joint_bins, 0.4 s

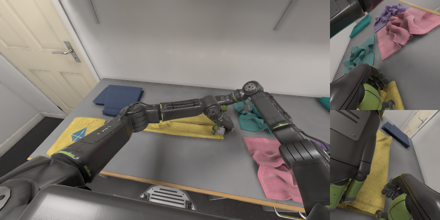R joints 57 35 -45 63 88 -81 -65, 566 -221 833, 1 1 -100, 18 98 1, 37, tips 15 21 124, 21 73 125, 4 73 125, -13 73 122, -28 75 109. L joints 67 -7 -80 71 67 -57 -5, 429 -226 835, 0 -1 -100, -18 98 -1, 37, tips 15 -21 124, 21 -73 125, 4 -73 125, -13 -74 121, -28 -75 109. Torso joints 381. Base. Head 9 49. Camera 101 9 1347, 65 10 -75, 15 -99 0

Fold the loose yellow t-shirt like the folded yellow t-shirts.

123 128 127 129 127 133 126 98 128 128 128 128 128 128 128 128 128 128 128 128 128 128 128 132 130 113 126 136 141 130 98 128 128 128 128 128 128 128 128 128 128 128 128 128 128 128 127 128 128 128 128 128
